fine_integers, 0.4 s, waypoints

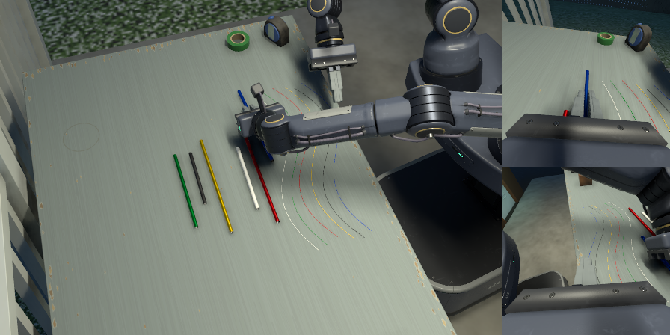R 423 -138 70, 25 78 -57, 95 -30 0, 0. L 608 -242 15, -9 -84 -53, -99 11 0, 8. Camera 1057 714 1196, -25 -54 -80, -90 44 -2
42284,-13791,7005,-19216,-14066,-10093,0,60824,-24152,1539,15072,-16799,8367,774

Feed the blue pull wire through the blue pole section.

42293,-13860,6971,-19117,-14192,-9973,320,59465,-17891,4539,14982,-16876,8276,524
